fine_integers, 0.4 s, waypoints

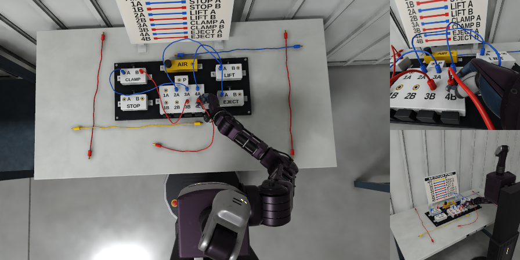R 451 8 911, 19 69 -70, 96 -26 0, 2, tips 17 29 104, 13 49 105, 6 38 53, -8 36 47, -18 35 43. Base. Camera 194 29 2113, 11 0 -99, -4 -100 -1
45060,836,91136,-20090,-15377,-8478,181,1721,2910,10385,1333,4925,10526,587,3778,5290,-822,3614,4679,-1850,3525,4266,0,0,0

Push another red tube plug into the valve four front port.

45125,867,91469,-20145,-15372,-8307,0,1623,3485,10195,1422,4212,10324,580,3783,5243,-830,3592,4700,-1815,3486,4302,-1,-14,0
